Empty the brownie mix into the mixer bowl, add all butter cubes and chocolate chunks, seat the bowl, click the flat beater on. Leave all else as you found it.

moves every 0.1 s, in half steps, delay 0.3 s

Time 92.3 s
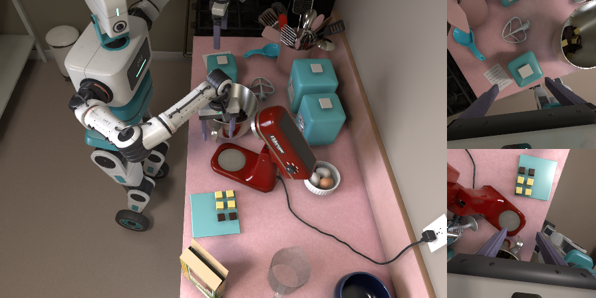C555 R500750428500600501401500486081e440701385 L501736551500600500479500402128e464696611

R506556409
R510560411497498500500
R515564417
R521568419
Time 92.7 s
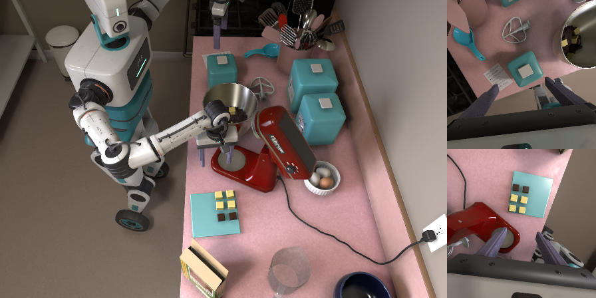C555 R499761407500600501401500484081e432708376 L501736551500600500479500402128e464696611

R531570426498498499500
R536570432
R537562448
R532550462
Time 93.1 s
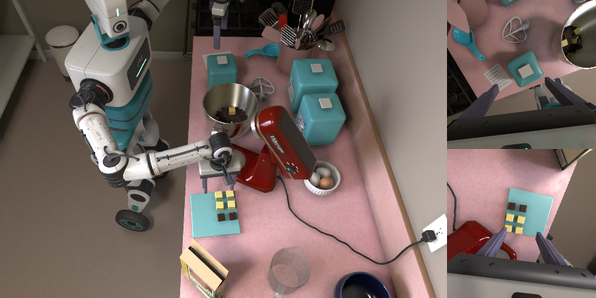C555 R502775388499600501401499484081e429714374 L501736551500600500479500402128e464696611

R520528480
hold
hold
hold
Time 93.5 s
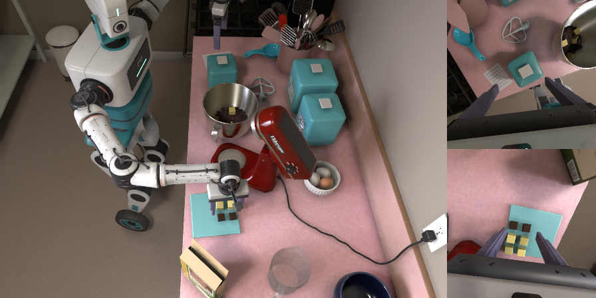C555 R509788376499600500402499483081e435720376 L501736551500600500479500402128e464696611

hold
hold
hold
R502516501
R502532501
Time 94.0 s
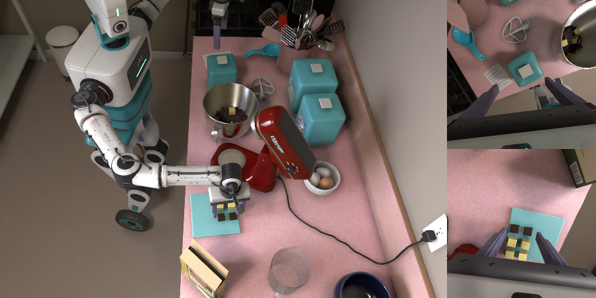C555 R510789375500600500402500483081e435721377 L501736551500600500479500402128e464696611

R502542501502498501500
R501538498
R500522500
hold
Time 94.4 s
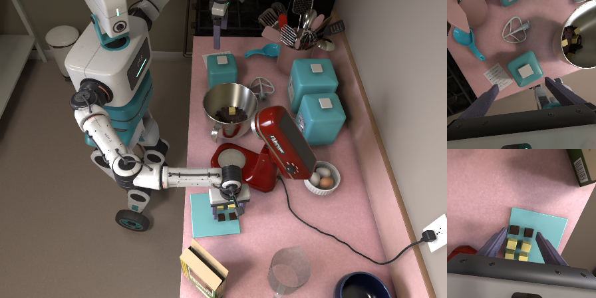C555 R511794375500600500402500483081e436722377 L501736551500600500479500402128e464696611

R500500500
R500500500498500499470
hold
hold
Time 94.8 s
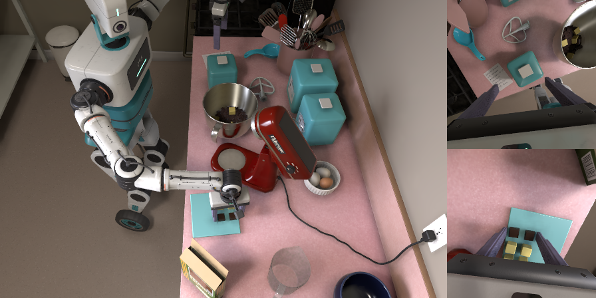C555 R511798375499600501402500482081e436725377 L501736551500600500479500402128e464696611

hold
hold
hold
hold
